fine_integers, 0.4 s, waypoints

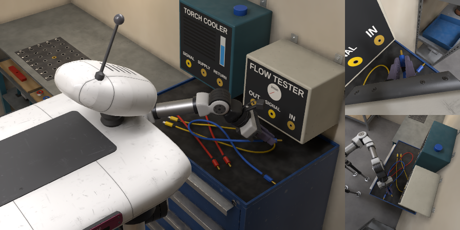R 749 23 1090, 59 -46 -66, -61 -80 1, 14. Base. Camera -299 -837 2143, 49 65 -58, 79 -62 -2
74869,2310,109017,25017,-8399,11283,1442,0,0,0

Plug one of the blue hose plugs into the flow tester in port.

75196,2051,109756,27700,-2966,12406,19,2,19,0
